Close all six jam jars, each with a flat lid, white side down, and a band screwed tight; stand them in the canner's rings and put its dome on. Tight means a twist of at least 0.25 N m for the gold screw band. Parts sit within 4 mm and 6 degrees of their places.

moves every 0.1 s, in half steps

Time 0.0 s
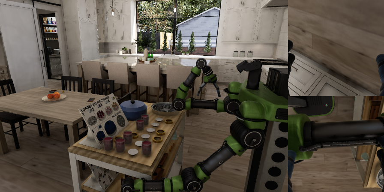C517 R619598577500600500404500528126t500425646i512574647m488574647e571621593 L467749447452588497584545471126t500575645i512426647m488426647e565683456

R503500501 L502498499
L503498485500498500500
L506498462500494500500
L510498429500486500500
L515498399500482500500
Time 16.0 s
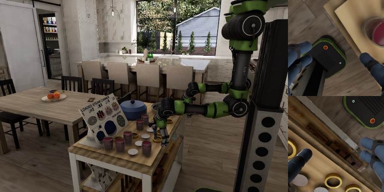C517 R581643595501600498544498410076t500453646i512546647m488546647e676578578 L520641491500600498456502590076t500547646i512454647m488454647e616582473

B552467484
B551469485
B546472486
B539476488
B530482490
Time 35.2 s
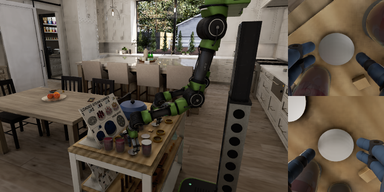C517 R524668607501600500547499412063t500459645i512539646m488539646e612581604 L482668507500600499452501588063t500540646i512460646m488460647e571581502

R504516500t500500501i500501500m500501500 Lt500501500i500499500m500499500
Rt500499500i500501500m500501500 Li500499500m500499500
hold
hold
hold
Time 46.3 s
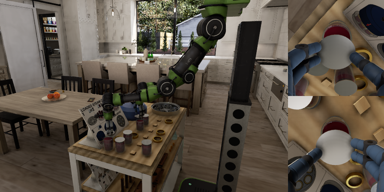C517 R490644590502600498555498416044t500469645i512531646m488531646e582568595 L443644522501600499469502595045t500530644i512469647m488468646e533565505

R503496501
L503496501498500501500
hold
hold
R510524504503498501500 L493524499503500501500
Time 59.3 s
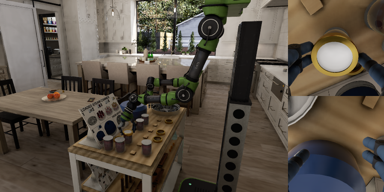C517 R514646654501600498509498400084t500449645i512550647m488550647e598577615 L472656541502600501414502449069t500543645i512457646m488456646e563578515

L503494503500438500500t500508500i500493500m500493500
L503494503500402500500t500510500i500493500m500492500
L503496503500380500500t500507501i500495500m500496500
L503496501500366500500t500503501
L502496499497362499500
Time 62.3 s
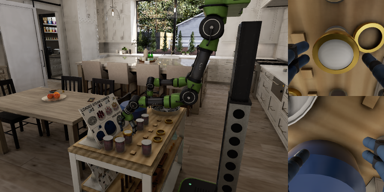C517 R514646654501600498509498400084t500449645i512550647m488550647e598576615 L472655542502600499413502550084t500551645i512450646m488450646e567580510

Lt500496500i500504500m500504500
Lt500488500i500512500m500512500
Lt500488500i500512500m500512500
Lt500488500i500512500m500512500
Lt500496500i500502500m500502500
Lt500485498i500510499m500510499
Lt500473494i500519497m500519497
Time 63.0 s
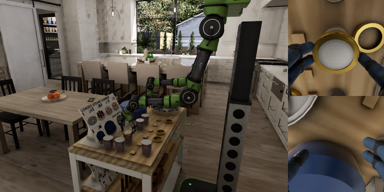C517 R514646654501600498509498400084t500449645i512550647m488550647e598576615 L472655542502600499413502550066t500542645i512459647m488459647e567580510

Lt500469492i500523496m500522496
L502498499500502500500t500468492i500526495m500525495
L504500499500522500500
L504502499500548500500t500470492m500526495
L506504498500576500500
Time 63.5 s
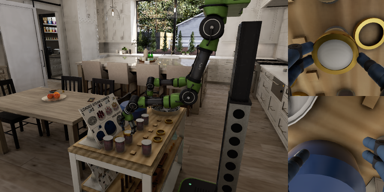C517 R514646654500600498509498400084t500449645i512550647m488550647e598576615 L472656542502600498423503564064t500540645i512459646m488459646e567580510

L504506499500598500500
L504506499501610502500
L502506499503614501500
L502506499502614499500
L502506499502614499500
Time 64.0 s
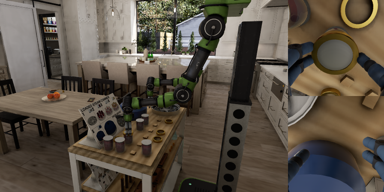C517 R514646654500600498509498400084t500449645i512550647m488550647e598576615 L473656542499600497495503600064t500540645i512459646m488459646e557577510

L504506499502602499500
L504506499501588497500
L506512498501564497500
L508518499501544497500
L510524498501538497500
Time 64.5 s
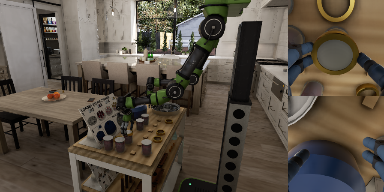C517 R514646654500600498509498400084t500449645i512550647m488550647e598576615 L473656542498600498548503588064t500540644i512459646m488459646e546572512

L512526497499544498500
L511526496501550497500
L509526496501550497500
L509526496500538496500
hold
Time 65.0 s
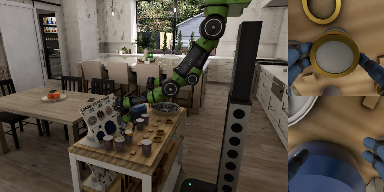C517 R514646654500600498509498400084t500449645i512550647m488550647e598576615 L473658542498600499572502569064t500540644i512459646m488459646e540569514

hold
hold
L507512497t500476495i500521497m500520497
L506508498499502498500t500491499i500508500m500508500
L504504499t500501500i500499500m500499500
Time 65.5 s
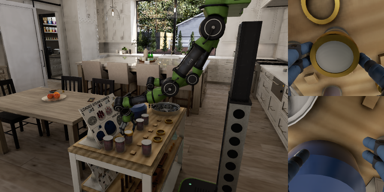C517 R514646654500600498509498400084t500449645i512550647m488550647e598576615 L473658542498600499574503568065t500540644i512458646m488458646e540569514

L502498499t500502500i500498500m500498500
L502478499t500503500i500497500m500497500
L507456501t500503500i500497500m500497500
L532438515500496500500t500510500i500492500m500492500
L562434531500490500500t500509501i500495500m500494500
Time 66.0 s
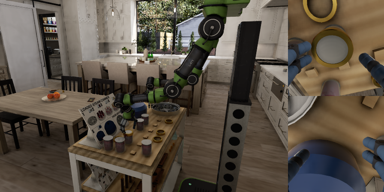C517 R514646654501600498509498400084t500449645i512550647m488550647e598577615 L475651543498600499573502568079t500548644i512452646m488452646e544571514

L596450550500470500500t500506501
L619470566500450500500
L633488574500434500500m500500501
L638496576502430499500
L640500575502432499500
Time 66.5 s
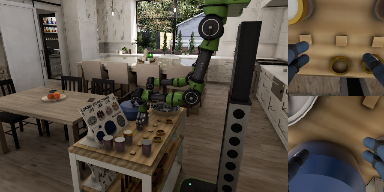C517 R514646654501600498509498400084t500449645i512550647m488550647e598577615 L502645558499600497540503592085t500551645i512450646m488450647e572581510

L640502575502434499500
L636506575502436499500
L630510571502438499500
L607518556503444501500
L577522542503454501500
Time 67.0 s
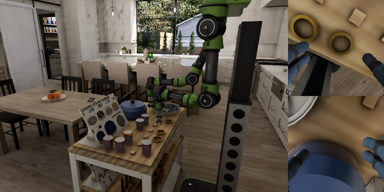C517 R514646654501600498509498400084t500449645i512550647m488550647e598576615 L529648572500600497494503600084t500551645i512450646m488450647e593582500

L544518523503470501500
L520508511
hold
hold
hold
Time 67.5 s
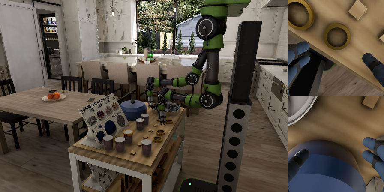C517 R514646654501600498509498400084t500449645i512550647m488550647e598576615 L533649575500600498485502599084t500551645i512450646m488450647e595582497

L501524497
L501554497
L499588498
L500606500
L500600500
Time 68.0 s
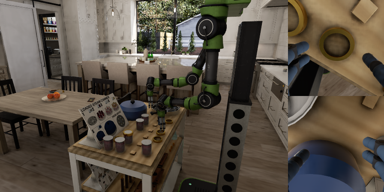C517 R514646654501600498509498400084t500449645i512550647m488550647e598576615 L532662575500600497485503599084t500551645i512450646m488450647e593582499

L502580499
L502546499
hold
hold
hold
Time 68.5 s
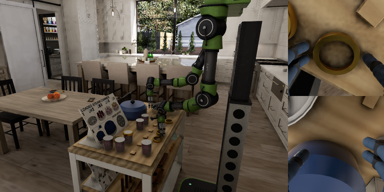C517 R514646654500600498509498400084t500449645i512550647m488550647e598576615 L533673575500600498485502599084t500551645i512450646m488450647e590582501

hold
Lt500494501i500505501m500503500
Lt500487501i500513501m500511500
Lt500487500i500513500
Lt500489500i500512500m500511500
Lt500496499i500503499m500502499
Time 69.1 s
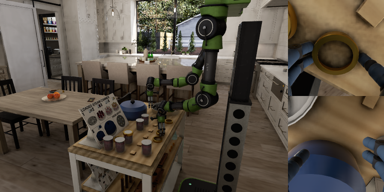C517 R514646654501600498509498400084t500449645i512550647m488550647e598576615 L532673575500600498485502599067t500542646i512458647m488458647e590582501

Lt500484498i500512499m500510499
Lt500473494i500521496m500518497
Lt500470492i500525495m500522496
L502494499t500469492i500527495m500525496
L501470497i500528495
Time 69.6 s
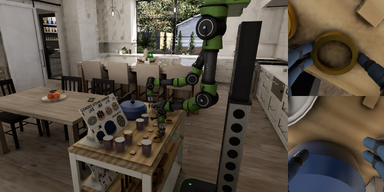C517 R514646654501600498509498400084t500449645i512550647m488550647e598576615 L533673575500600498485502599065t500540645i512458647m488458646e590582501

L498440494
L486410486500494500500
L472394474500488500500
L451394459500478500500
L434408443500470500500
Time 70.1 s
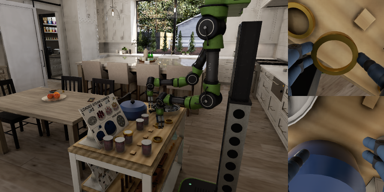C517 R514646654501600498509498400084t500449645i512550647m488550647e598576615 L529657572500600498481502598065t500540645i512458647m488458646e595582498

L418428430500464500500
L409448423500462500500
L403466418498460501500
L399480415498460501500
L398490414498460501500
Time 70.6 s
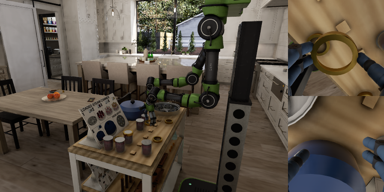C517 R514646654501600498509498400084t500449645i512550647m488550647e598576615 L508643554501600499452501588065t500540645i512458647m488458646e593582501

L398496412498462501500
L398500412498464501500
L398500412498466501500
L398500412498468501500
L398498412498470501500
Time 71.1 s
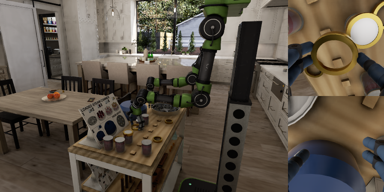C517 R514646654501600498509498400084t500449645i512550647m488550647e598576615 L485643535502600499430502571065t500540645i512458647m488458646e581582506

L397498414498472501500
L400498417498474501500
L415498428499478503500
L434498443499484503500
L462498466
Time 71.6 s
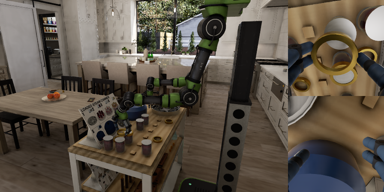C517 R514646654501600498509498400084t500449645i512550647m488550647e598576615 L464643518502600499418502557065t500540645i512458647m488458646e564579505

hold
L499498496
hold
hold
L500516500500498500500
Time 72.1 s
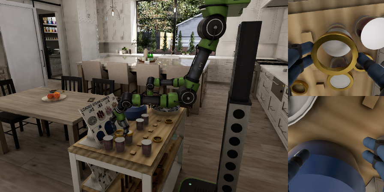C517 R514646654501600498509498400084t500449645i512550647m488550647e598577615 L462643516502600499417502556065t500540645i512458647m488458646e562579505

L496536501
L498554501
L498558501
L502548499
L502532499
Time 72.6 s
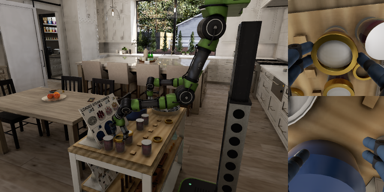C517 R514646654501600498509498400084t500449645i512550647m488550647e598576615 L461653517502600499417502555065t500540645i512458647m488458646e559578505

L502516499
hold
hold
hold
L510506498500530500500
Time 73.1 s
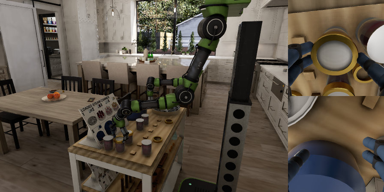C517 R514646654500600498509498400084t500449645i512550647m488550647e598576615 L461655516502600499417502555065t500540645i512458647m488458646e558578505

L518508497500564500500
L527508493500598500500
L535510490502620499500
L534510488502632499500
L530510490502638499500
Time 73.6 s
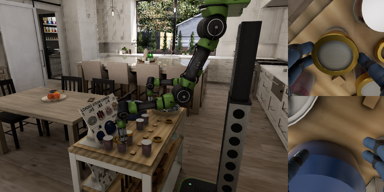C517 R514646654500600498509498400084t500449645i512550647m488550647e598576615 L465655516500600497472503596064t500540645i512459647m488459646e553576503

L523510493501638497500
L516510496501638497500
L512510497500638496500
L513510495500638496500
L513510495499638496500
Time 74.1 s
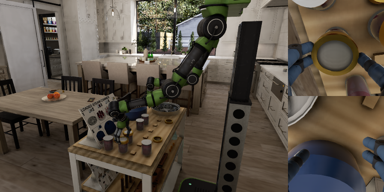C517 R514646654500600498509498400084t500449645i512550647m488550647e598576615 L467655515497600499569503572064t500540645i512459646m488459646e537568504

L513510495499638496500
L512510493499638496500
L512510493499638496500
L510510494497638497500
L510510494497638497500
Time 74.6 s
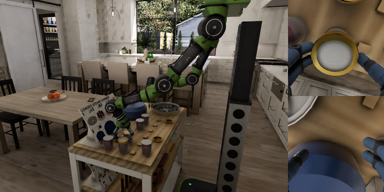C517 R514646654500600498509498400084t500449645i512550647m488550647e598576615 L467656514497600502597504476064t500540645i512459646m488459646e530563510

L509510494497638499500
L508510493497638499500
L507510495496638500500
L507510495496638500500
L505510496498638501500
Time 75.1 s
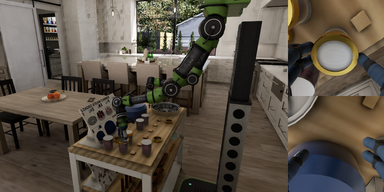C517 R514646654500600498509498400084t500449645i512550647m488550647e598577615 L467656514499600503538503407064t500540645i512458647m488459646e543571513

L505510496498636501500
L505510496498636501500
L505510496496638501500
L504510499498638501500
L504510499499636503500
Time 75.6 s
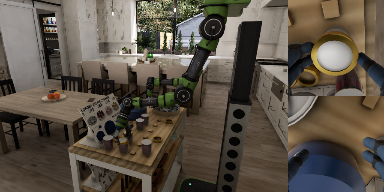C517 R514646654500600498509498400084t500449645i512550647m488550647e598576615 L466656514503600502431503428064t500540645i512458647m488459646e560578510

L504510499499620503500
L504508499500600504500
L503508497499564503500
hold
L503508497501510502500
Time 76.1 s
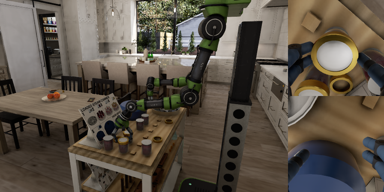C517 R514646654500600498509498400084t500449645i512550647m488550647e598576615 L466656514503600500401502486064t500540645i512458646m488459646e566580507

hold
hold
L503506497t500477496i500521497m500519497
L504504499t500492500i500507500m500506500
L502502499t500501500i500499500m500499500
L503500501500496500500t500502500i500498500m500498500
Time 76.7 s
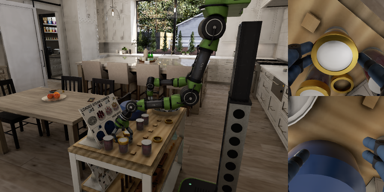C517 R514646654500600498509498400084t500449645i512550647m488550647e598576615 L466656514502600501401502487067t500541645i512457647m488457647e566580507

L504498500500470500500t500503500i500497500m500497500
L507494501500438500500t500504500i500497500m500497500
L507494501500404500500t500510500i500493500m500493500
L504496500498382501500t500510500i500495500m500495500
L502496499498368501500t500507500
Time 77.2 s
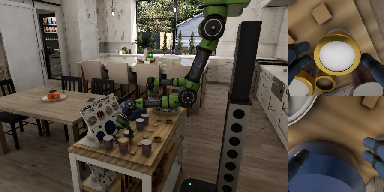C517 R514646654501600498509498400084t500449645i512550647m488550647e598577615 L467656514503600502414504449079t500548645i512452647m488452647e563579509

L500496500498364501500t500501500
L500496500498362501500
L500498500497362499500
L502498499499364498500
L502496499499364498500
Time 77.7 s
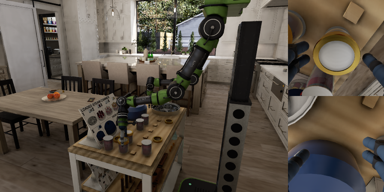C517 R514646654501600498509498400084t500449645i512550647m488550647e598577615 L467656515499600503511503401084t500552645i512450647m488451647e546573513

L504496499501364497500
L504496500500362496500
L504496500500362496500
L504496500501362497500
L504496500502364499500
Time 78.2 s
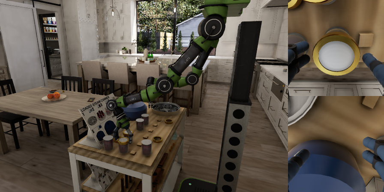C517 R514646654501600498509498400084t500449645i512550647m488550647e598577615 L467656514497600500592503460084t500552645i512450647m488451647e530563511

L504496500502364499500
L504496500504364499500
L503496501504362499500
L503498501503362501500
L501496502503362501500
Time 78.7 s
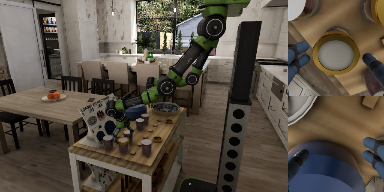C517 R514646654501600498509498400084t500449645i512550647m488550647e598577615 L467656514498600498586503551084t500552645i512450647m488451647e534566505

L503498503503364501500
L503496501503362501500
L503498501503362501500
L501498502501362504500
L501498502501364504500
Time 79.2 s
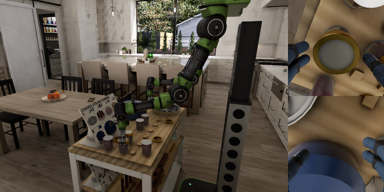C517 R514646654501600498509498400084t500449645i512550647m488550647e598577615 L467656514502600497488503599084t500552645i512450647m488451647e551575502

L501498502501366504500
L501496502501380504500
L501496502500400504500
L499496503500436504500
hold
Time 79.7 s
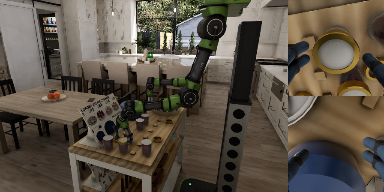C517 R514646654501600498509498400084t500449645i512550647m488550647e598576615 L467656515503600499420503560084t500552645i512450647m488451647e565580504

L500498500
hold
hold
L502498499500500500500t500490500i500508500m500509500
Lt500487500i500512500m500512500
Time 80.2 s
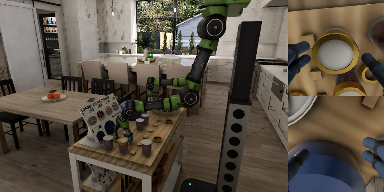C517 R514646654501600498509498400084t500449645i512550647m488550647e598576615 L467656515502600499416502554082t500550645i512451647m488452647e565580504

Lt500487500i500512500m500512500
Lt500493500i500511500m500511500
Lt500490499i500506499m500507499
Lt500478496i500515498m500516498
Lt500468492i500522496m500523496
hold
L504500500500510500500t500468492i500524496m500525495
L504502500500528500500
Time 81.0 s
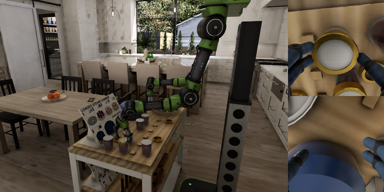C517 R514646654501600498509498400084t500449645i512550647m488550647e598576615 L467656515502600499416502555065t500541645i512459646m488459647e565580504

L506504500500546500500
L506506500500554500500
L504506500500546500500
L504506500500528500500
hold
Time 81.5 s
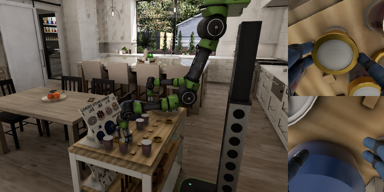C517 R514646654501600498509498400084t500449645i512550647m488550647e598576615 L467656515501600498437502577065t500541644i512459646m488459646e561579504

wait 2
L504504499t500476495i500519497m500519497
L504502499t500492500i500507500m500507500
L502500499t500501500i500499500m500499500
L502500499500496500500t500502500i500498500m500498500
L504498499500480500500t500503500i500497500m500497500
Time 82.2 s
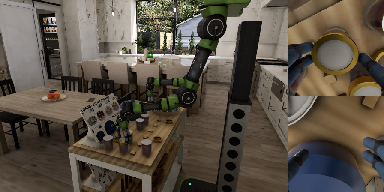C517 R514646654501600498509498400084t500449645i512550647m488550647e598576615 L467656515502600498438502578070t500543645i512457646m488457646e561579504

L506498498500462500500t500504500i500496500m500496500
L504496499500450500500t500509500i500492500m500492500
L502496499501448502500i500495500m500494500
L503498501501464502500t500505501
L503498501i500499500m500499500
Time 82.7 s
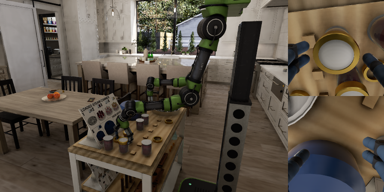C517 R514646654501600498509498400084t500449645i512550647m488550647e598577615 L467656514502600499416502555085t500552645i512451647m488450647e565580504

hold
L502498499500498500500t500499500
hold
hold
Lt500496500i500504500m500504500
Lt500488500i500512500m500512500
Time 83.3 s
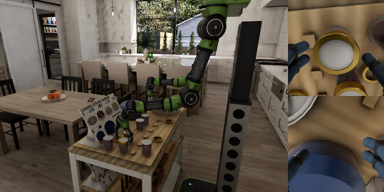C517 R514646654501600498509498400084t500449645i512550647m488550647e598576615 L467656514502600499416502553083t500550645i512451647m488450647e566580504

Lt500488500m500512500
Lt500488500i500512500m500512500
Lt500498500i500501500m500501500
Lt500486498i500509499m500508499
Lt500475495i500517498m500516498
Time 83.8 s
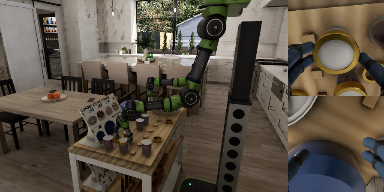C517 R514646654501600498509498400084t500449645i512550647m488550647e598576615 L467656514502600499416502554066t500542645i512459647m488459647e566580504

Lt500469492i500522496m500521496
L503500501500506500500t500471493i500523496m500522496
L504500500500528500500t500469492i500526495m500525495
L504502500498558501500
L504504499498590501500
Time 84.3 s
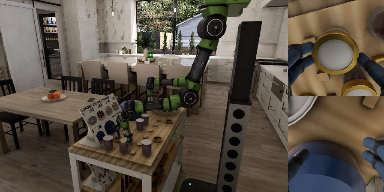C517 R514646654500600498509498400084t500449645i512550647m488550647e598576615 L468656515502600498429503571064t500540645i512459647m488460646e564579504

L504506499500610500500
L502506499502622499500
L502506499502624499500
L502504499504614499500
L502506499504596499500
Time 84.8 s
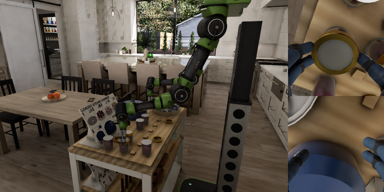C517 R514646654500600498509498400084t500449645i512550647m488550647e598576615 L468656515499600497509503600064t500540645i512459647m488460646e551575502

L504510500502568499500
L506518500502546499500
L510522498501540497500
L510526498501544497500
L510526498501550497500
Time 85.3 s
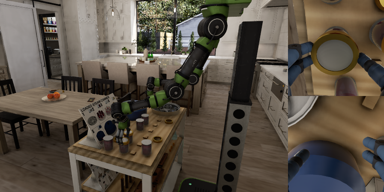C517 R515646654500600498509498400084t500449645i512550647m488550647e598576615 L468657514498600498546503589064t500540644i512458646m488459646e542571503

L510524498501548497500
L509518501501534497500
hold
L509518501
hold
L509518501501504497500
